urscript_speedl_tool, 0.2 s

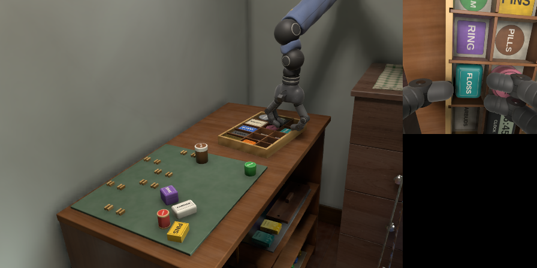R 287 554 1273, -5 100 5, -76 -7 65, 38, tips 0 -31 159, 15 29 161, -15 29 161. Camera 597, -3 40 91, 100 7 0

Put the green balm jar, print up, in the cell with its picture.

speedl(in_tool([0.009, 0.000, -0.027, 0.00, 0.00, 0.00]), a=5)
rq_move(192)
set_thumb([0.000, 0.000, 0.000])
set_index([0.000, 0.000, 0.000])
set_middle([0.000, 0.000, 0.000])
